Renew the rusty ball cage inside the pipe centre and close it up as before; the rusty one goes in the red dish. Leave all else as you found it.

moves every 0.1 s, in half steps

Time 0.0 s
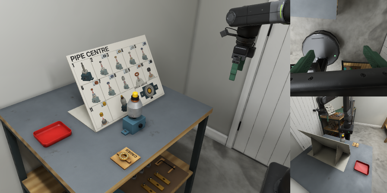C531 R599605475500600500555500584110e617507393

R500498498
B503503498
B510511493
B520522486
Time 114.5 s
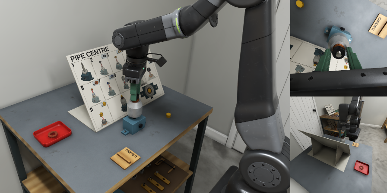C531 R497615437500600500486500401035e553509381

R502498500500392500500
R502498500500388500500
R502498500500388500500
R502498498500388500500
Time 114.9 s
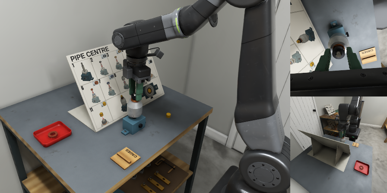C531 R497615438500600500563500423035e553509381

R500498498500388500500
R500500498500388500500
R502500500500386500500
R502498500500386500500
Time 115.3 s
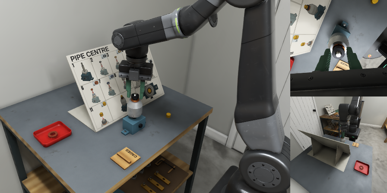C531 R497615438500600500600500496035e553509381

R502498500500388500500
R502498498500388500500
R502498498500388500500
R502498498500388500500
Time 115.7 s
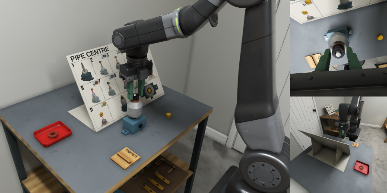C531 R497615437500600500570500571035e553509381

R502500500500388500500
R502500500500388500500
R500498500500388500500
R500498498500388500500
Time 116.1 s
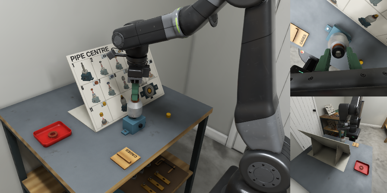C531 R497615437500600500484500599035e553509381

R502498498500388500500
R502500498500386500500
R502498500500386500500
R502498500500388500500
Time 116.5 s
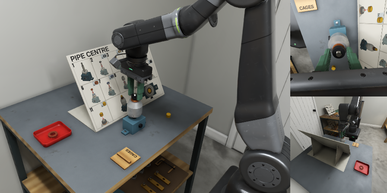C531 R497615437500600500422500562035e553509381

R502498500500388502500
R502500498500388502500
R502498498500388500500
R502498500500388500500
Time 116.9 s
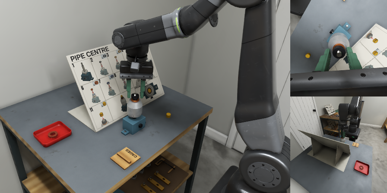C531 R497615437500600500403500474035e553509381

R500498500500388500500
R500500500500396500500
R502500498500434500500
R502498498500476502500
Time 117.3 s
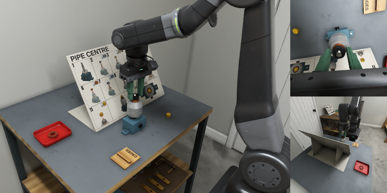C531 R497615437500600500428500431035e553510381

R502498498500496502500
R502498500500500500465
hold
hold
